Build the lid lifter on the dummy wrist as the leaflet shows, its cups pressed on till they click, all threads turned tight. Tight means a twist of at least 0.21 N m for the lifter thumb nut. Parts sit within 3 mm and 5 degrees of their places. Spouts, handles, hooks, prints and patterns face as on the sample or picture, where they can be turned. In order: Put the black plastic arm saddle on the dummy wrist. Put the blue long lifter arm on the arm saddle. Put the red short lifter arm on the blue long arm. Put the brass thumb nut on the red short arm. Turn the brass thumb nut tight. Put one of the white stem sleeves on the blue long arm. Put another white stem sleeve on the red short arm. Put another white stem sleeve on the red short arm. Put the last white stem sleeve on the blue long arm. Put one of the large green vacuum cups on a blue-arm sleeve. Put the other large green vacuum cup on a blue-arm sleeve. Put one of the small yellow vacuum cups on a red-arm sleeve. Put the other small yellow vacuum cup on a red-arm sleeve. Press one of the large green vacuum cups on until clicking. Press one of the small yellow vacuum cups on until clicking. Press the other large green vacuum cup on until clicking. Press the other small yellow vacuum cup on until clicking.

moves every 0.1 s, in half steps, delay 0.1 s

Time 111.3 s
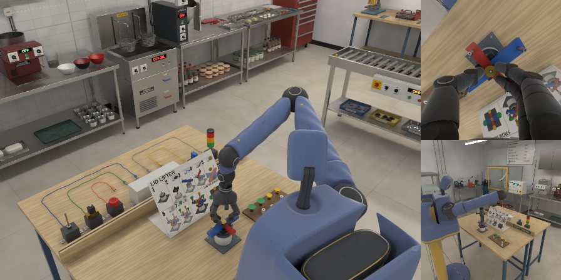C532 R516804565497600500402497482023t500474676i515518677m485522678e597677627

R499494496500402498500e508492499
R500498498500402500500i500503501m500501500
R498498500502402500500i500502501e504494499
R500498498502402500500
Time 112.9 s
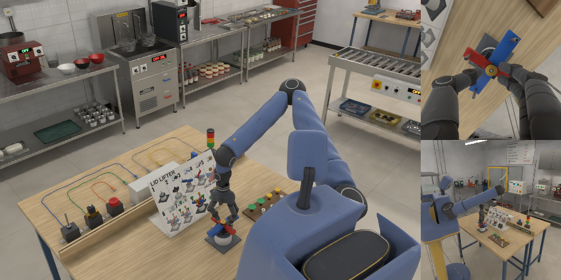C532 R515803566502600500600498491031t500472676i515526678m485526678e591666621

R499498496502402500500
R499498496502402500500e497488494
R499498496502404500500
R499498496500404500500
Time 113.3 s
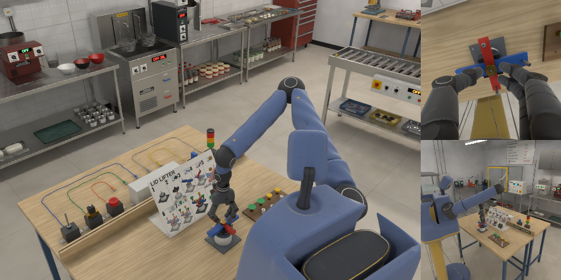C532 R515803566502600502581498559031t500472676i515526678m485526678e589663620

R499498496500402498500e502492498
R500504498502400498500
R499512496502404500500e498500498
R499514494500422500500e502506502
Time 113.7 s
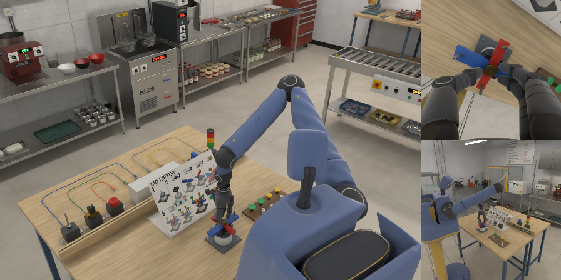C532 R515804566501600503521497598031t500472676i515526678m485526678e588661619

R499510496500446500500e503506504
R500506498500472500500
R500502498500490500500
hold
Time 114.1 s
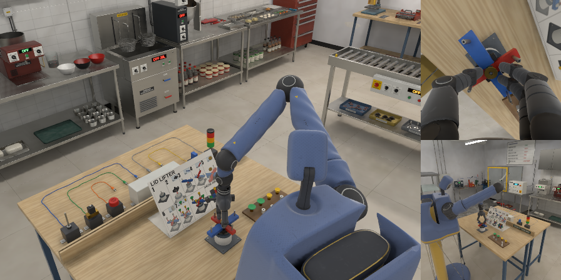C532 R515806565499600503487497599031t500472676i515526678m485526678e588662619

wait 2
R499498496
hold
R497498496
hold
R499498496
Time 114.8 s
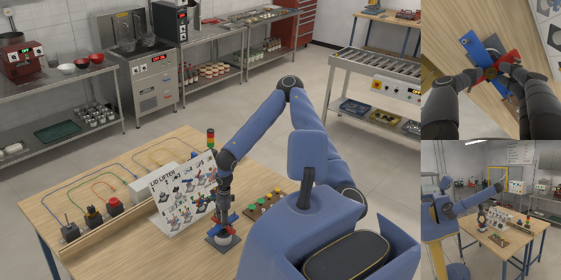C532 R515806565499600503487497599031t500472676i515526678m485526678e587662619

hold
Rt500503500i500496500m500496500
Rt500504500i500495500m500495500
R502498498500502500500t500504500i500495500m500495500
R502498498500518500500t500504500i500495500m500494500
R500498498500536500500t500499500i500495500m500495500
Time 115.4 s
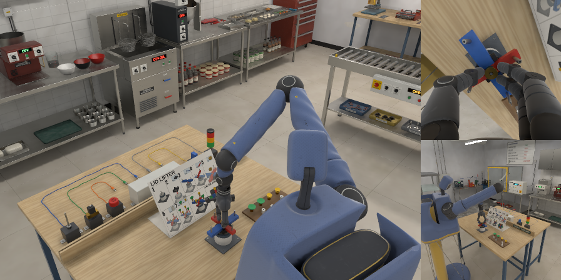C532 R515806565499600502489498599024t500475677i515521678m485521678e588662619

R498498498500550500500t500499500i500495500m500494500
R498498498500558500500t500504499i500497499m500496499e500506502
R499498496500560500500t500516495i500492497m500489496
R499498496500560500500t500524490i500484493m500481492
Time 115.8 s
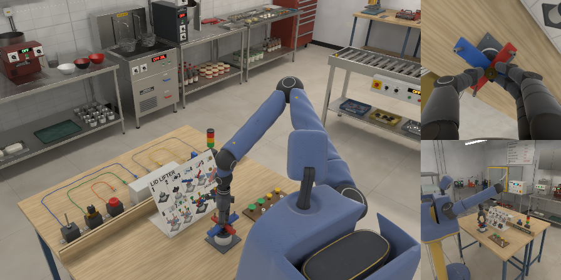C532 R515806566500600502526498596020t500476677i515517678m485520679e587663619

R499498496500562500500t500526488i500482492m500477490
R500496498502562500500t500526489i500481492m500477490e503508506
R500496498502560500500t500525489
R500496498500560500500e507506505
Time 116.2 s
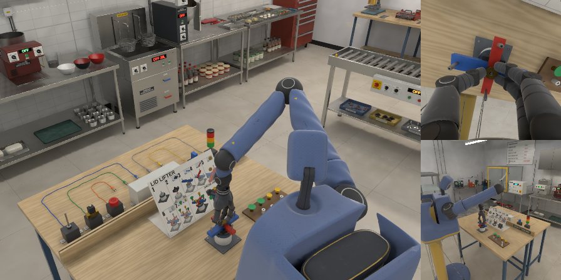C532 R515807565502600502566497575015t500479676i515515677m485518678e587665620

R502496498500560502500
R502496498500560502500
R502496498500562500500
R502496498500562500500e507510505
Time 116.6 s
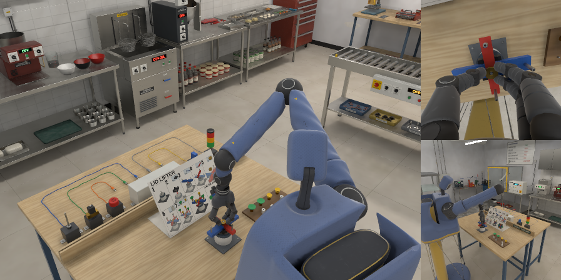C532 R515807566502600501592498539015t500479676i515515677m485518678e588667621

R501496496500560500500
R501496496500562500500
R501496496500562500500
R501496496500560500500e511508506
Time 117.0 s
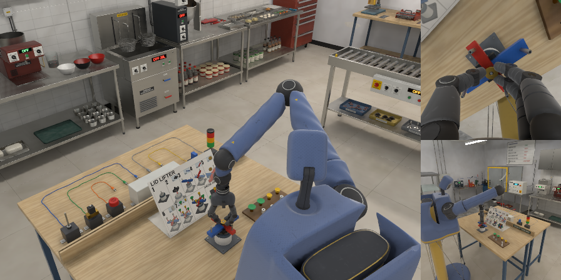C532 R515807566503600500600498495015t500479676i515515677m485517678e589669623

R501496496500560500500
R501496496500560500500
R501496496500548500500
R499496496500532500500
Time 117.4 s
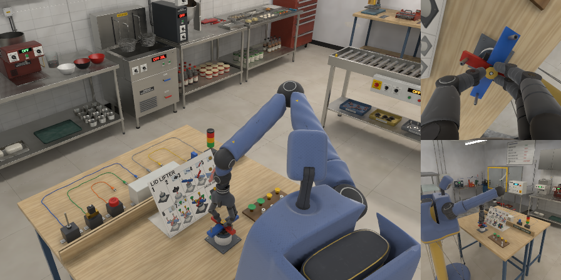C532 R515807566502600499589498454015t500479676i515515677m485517678e591671624

R499496496500522500500
R499498496500494500500
hold
hold
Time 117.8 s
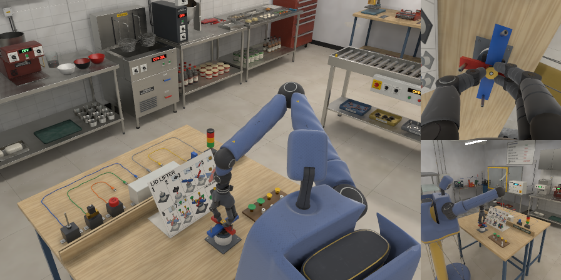C532 R515807566502600499586497449015t500479676i515515677m485517678e591672624

hold
hold
R499498496500512500500
R499498496500526500500
R499498496500528500500
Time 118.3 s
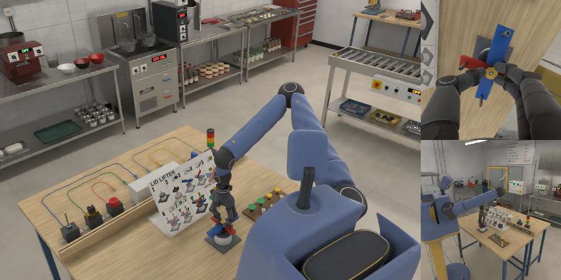C532 R515807566502600499583497444015t500479676i515515677m485517678e591672624

R499498496500522500500
R499496496500514500500e506500501
hold
R499498496
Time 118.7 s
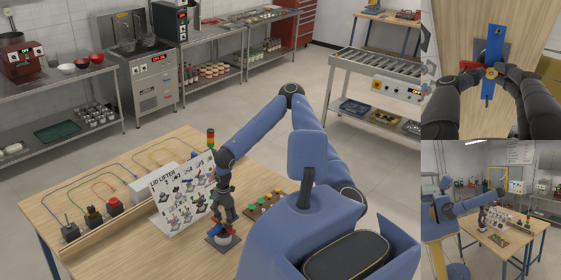C532 R516807566502600498574497433015t500479676i515515677m485517678e591672624

R499498496500502500500
hold
hold
R499494496t500520492i500487495m500484494
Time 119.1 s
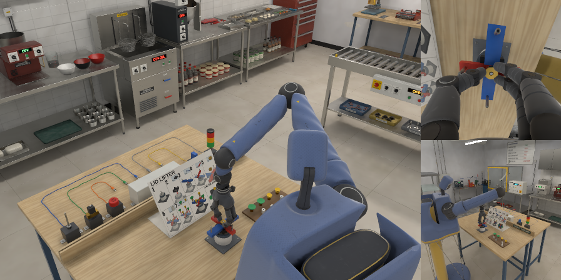C532 R516807566502600498574497433015t500479676i515515677m485517678e591672624

R499492496t500507498i500496499m500494499
R499486496t500499500i500501500m500501500
R499478496t500498500i500502500m500502500
R499468496t500497499i500503499m500503499
R502462500502498500500t500495500i500507500m500507500
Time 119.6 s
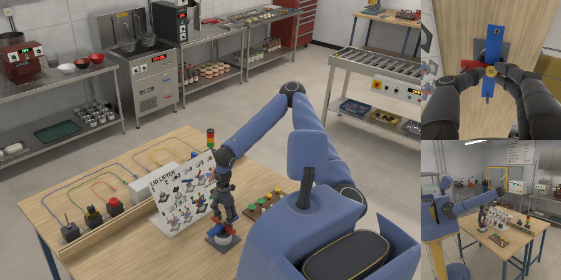C532 R516803566502600498574497432019t500476676i515517677m485519678e593670624

R511456508502490502500i500509500m500507500
R523454519503482504500i500508501e556468495
R542468536505474505500
R557484552509466507500
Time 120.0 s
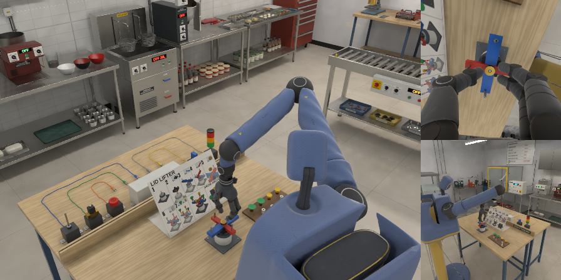C532 R520795570500600501581501442030t500473676i515525678m485526678e604664623

R571504564511456504500
R576518571511446502500e615520512
R576526569510442498500e609526509
R571530566507442495500e601532508
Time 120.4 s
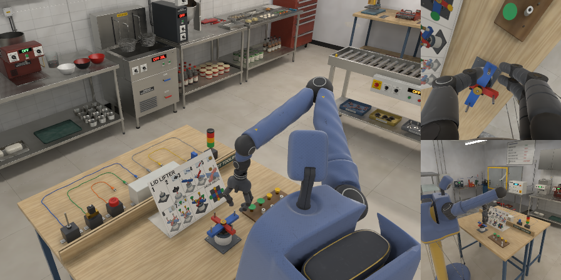C532 R536798585495600506597506475031t500473676i515526678m485526678e627667625

R571534566507440493500e594538505
R569536564507442491500e590536504
R573538563502442489500e589542500
R575538561498444488500e586540496
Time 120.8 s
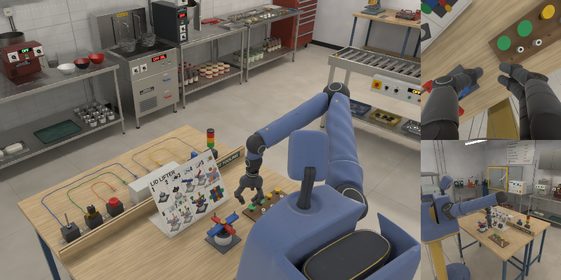C532 R551806599497600507598501518031t500473676i515526678m485526678e645675625

R573538553494452489500e578536494
R565536542494462491500e566534494
R553536530495470493500e552532496
R540534520497478494500e534528499
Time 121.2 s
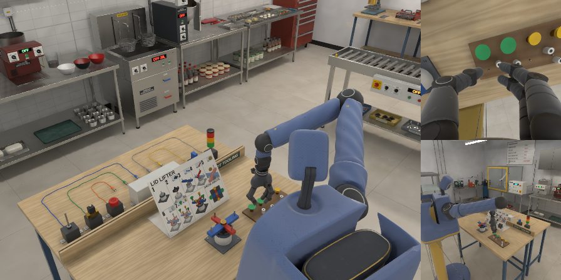C532 R566815609502600502589497546031t500473676i515526678m485526678e659682624

R524530512499488496500e520522501
R511522504500494498500e511518502
R504512499e504510501
Re506508501
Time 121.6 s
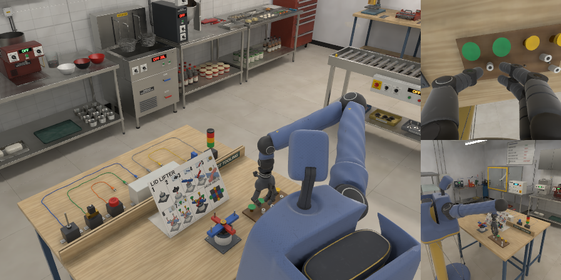C532 R569820611503600501586497552031t500473676i515526678m485526678e661685624

hold
hold
hold
R497506494t500504500i500495500m500495500
R497518492502500502500e507532505
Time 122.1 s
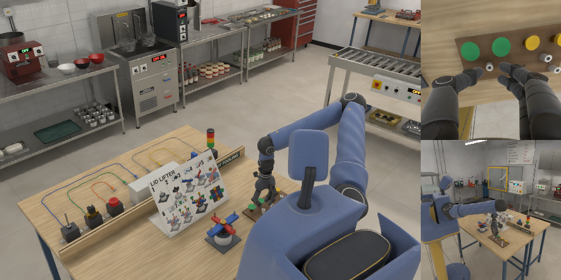C532 R569820611503600501586496552031t500473676i515526678m485526678e661685624

R497528492m500495500e509552509
R499534494t500504500i500495500m500494500e508550509
R497530494t500504500i500495500m500495500
R497522496m500495500
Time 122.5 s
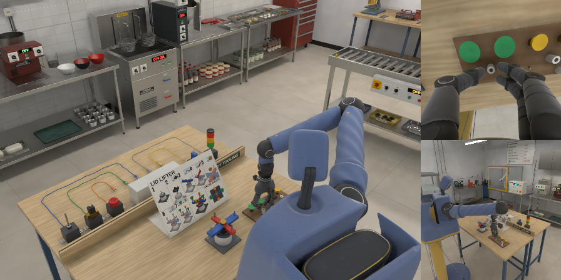C532 R569827610503600502586496552020t500478676i515520678m485520678e661693626

R497512496t500504501i500495500m500494500
R500506498t500504500i500495500m500494499
R500500498t500504500m500494500
Rt500505500i500495500m500495500
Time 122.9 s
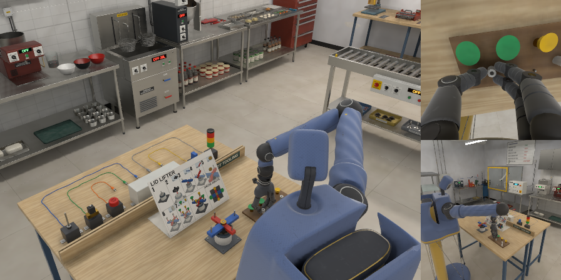C532 R569830610503600502586497552010t500482677i515515678m485513678e660695627

Rt500499500i500501500m500495500
Rt500501499i500499499m500499499
Rt500505498i500496498m500497498
Rt500509497i500493498m500495498
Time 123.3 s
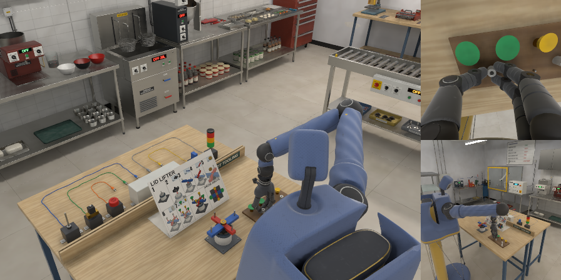C532 R569830610503600502586497552008t500482677i515514678m485511678e660695627

Ri500495498m500495498
Ri500495498
R499496496m500495498
R499484496i500494498
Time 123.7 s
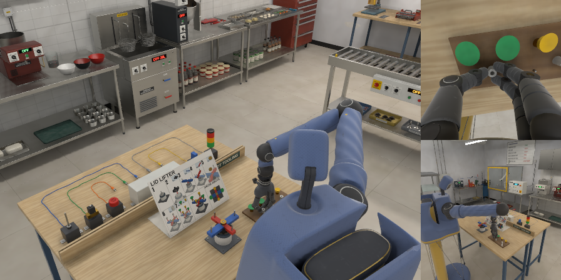C532 R569830610503600502586497552006t500484676i515513678m485511678e660695627

R497466496
R488446488502500502500m500494498
R476434476504502501500t500507497e493464495
R457424458507502503500e467450497
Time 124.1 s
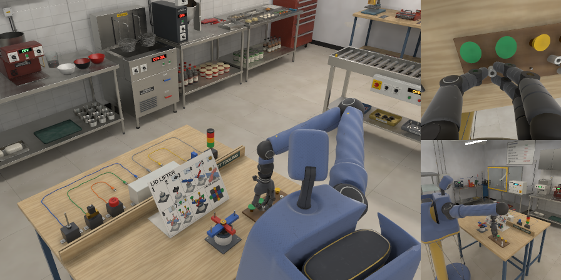C532 R567822609502600503586497551005t500484676i515513678m485511678e660690626

R439422445509502507500t500508497i500493498e451446500
R424426433507504505500t500509496i500493497m500493497e430448505
R420430430501504504500e415448501
R418438428496504501500
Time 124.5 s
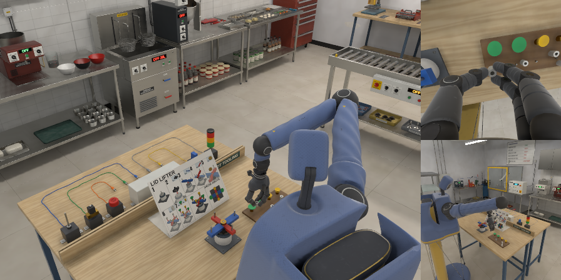C532 R554807597498600509587497549005t500484676i515513678m485511678e644677626

R420442430496504499500t500508497
R425450439493502495500
R431458450491502495500e421466490
R441472459493502495500
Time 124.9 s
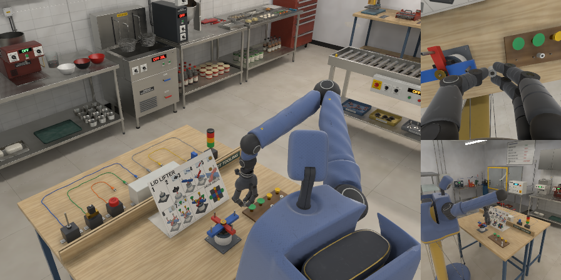C532 R538795584500600505588497547005t500484676i515513678m485510678e624667625

R452486467495502497500
R468502479
R484512488498500500500
R495510493
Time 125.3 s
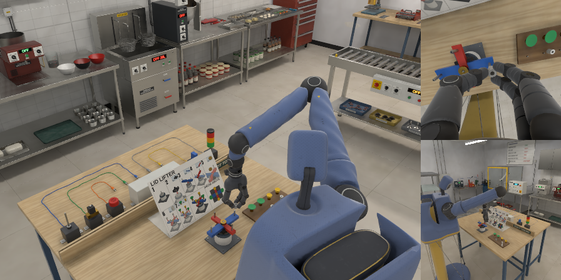C532 R529794579503600503589496546005t500484676i515513678m485510678e613666625

hold
hold
hold
hold
hold
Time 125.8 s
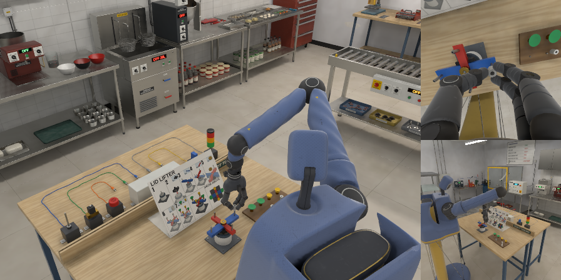C532 R529795579502600502588497547005t500484676i515513678m485510678e613667625

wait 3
R498498498499500496500
R498498500497500492500
R496500501494500491500
R498504500497500492500
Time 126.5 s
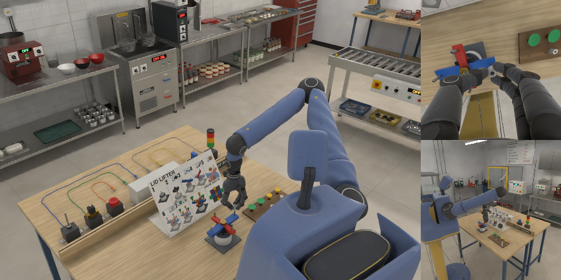C532 R529795579506600501588495547005t500484676i515513678m485510678e611667625

R500506498
R500508498
R500508498
R499508496
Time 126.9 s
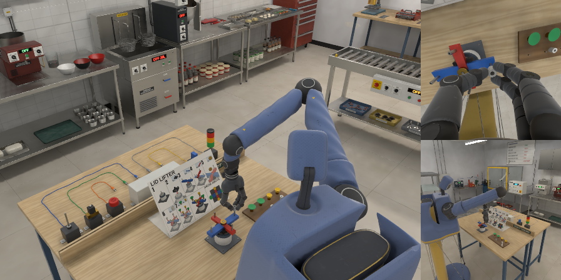C532 R529797579508600499588493547005t500484676i515513678m485510678e609668625

R497506496
R498508498
R500508498
R499508496
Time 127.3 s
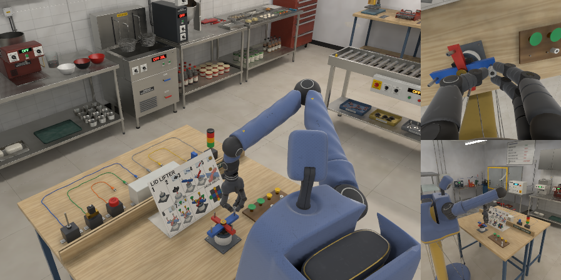C532 R528799579508600500588493547005t500484676i515513678m485510678e608670626

R499508496
R500510498
R500508498
R500508498
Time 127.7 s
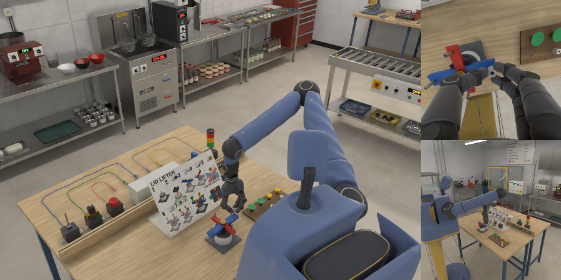C532 R529802579508600499588493547005t500484676i515513677m485510678e608671626

R499508496e500504502
R499508496
R499508496
R500508498
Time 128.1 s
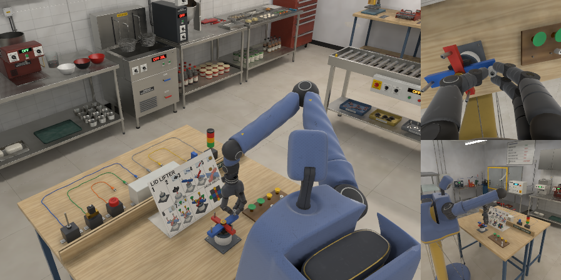C532 R529804579508600500588493547005t500484676i515513677m485510678e607672626

R500506498
hold
hold
hold
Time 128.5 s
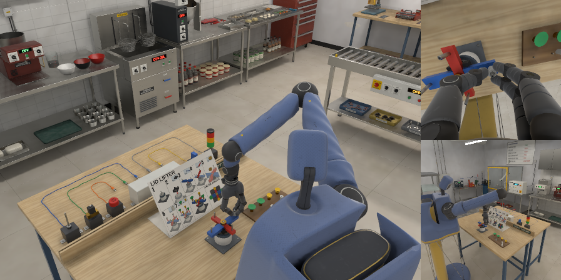C532 R529805579508600500588493547005t500484676i515513677m485510678e607673627

Rt500504498i500497499m500496498
R497496496t500499500i500499500m500499500
R497494496t500499500i500502500m500502500
R500490498t500498500i500503500m500503500
R500478498t500497500i500504500m500504500
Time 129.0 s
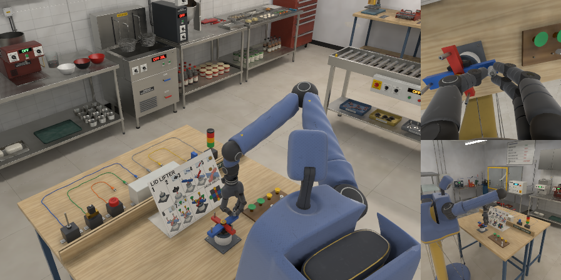C532 R528804579508600500588493547009t500482676i515515678m485512678e607672627

R502464498t500492500i500508500m500512500
R511454506502502502500t500490500i500511500m500516499
R523452517505504505500t500493500m500512500
R542464534508508509500m500506500e588486496
